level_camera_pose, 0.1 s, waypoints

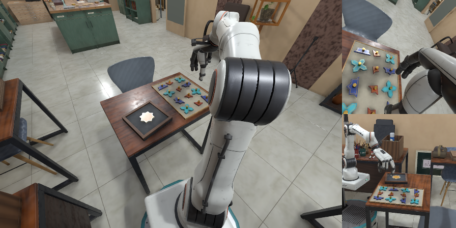R 154 399 706, 0 100 -2, -21 2 98, 87, tips 22 11 177, 34 120 178, 9 120 178, -14 57 94, -30 55 85. Base. Camera 612, 0 73 69, 100 0 0
R538600427500600498479502598087t500500500i500500500m500500500r500500500l500500500 B500500500

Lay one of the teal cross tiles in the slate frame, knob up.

R544614440500600500482500598061t500513500i500484500m500484500r500500501 B501500500
